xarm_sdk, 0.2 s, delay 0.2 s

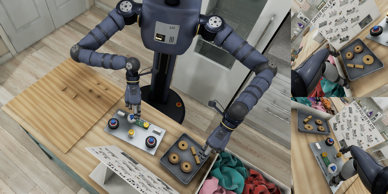R 485 -62 143, 1 0 -100, 95 31 1, 96, tips 15 -13 123, 24 106 124, 7 107 126, -10 40 66, -21 39 60. L 605 306 145, 0 0 -100, -90 44 0, 96, tips 15 12 123, 24 -104 125, 6 -107 125, -10 -40 66, -21 -39 60. Base. Camera 1061 75 1075, -57 -9 -82, -23 97 5
right.set_servo_cartesian([484.8, -62.4, 143.4, 179.6, 0.0, 107.9])
right.set_gripper_position(850)
right.move_thumb(14.8, -12.6, 122.8)
right.move_index(24.0, 106.3, 124.1)
right.move_middle(6.8, 106.5, 125.6)
right.move_ring(-9.6, 40.0, 65.8)
right.move_little(-21.0, 38.7, 59.8)
left.set_servo_cartesian([604.7, 306.0, 144.9, 179.9, -0.1, -116.1])
left.set_gripper_position(850)
left.move_thumb(15.0, 12.1, 123.0)
left.move_index(23.7, -104.1, 124.9)
left.move_middle(6.1, -106.7, 125.0)
left.move_ring(-9.9, -40.1, 65.9)
left.move_little(-21.1, -39.0, 59.5)
base.move(0.0, 0.0, 0.0)

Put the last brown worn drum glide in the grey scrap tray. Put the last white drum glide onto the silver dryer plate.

right.set_servo_cartesian([461.0, -134.4, 149.5, 180.0, -0.2, 125.2])
right.move_thumb(14.9, -12.2, 122.8)
right.move_index(24.1, 105.7, 124.2)
right.move_middle(6.8, 106.7, 125.6)
right.move_ring(-9.6, 40.0, 65.7)
right.move_little(-21.3, 39.2, 59.5)
left.set_servo_cartesian([600.4, 309.2, 152.9, 179.9, -0.1, -109.1])
left.move_thumb(15.0, 12.5, 123.0)
left.move_index(23.8, -105.4, 124.4)
left.move_middle(6.0, -106.2, 124.7)
left.move_ring(-10.0, -40.2, 66.0)
left.move_little(-21.5, -39.6, 58.7)
base.move(0.0, -0.1, 0.0)
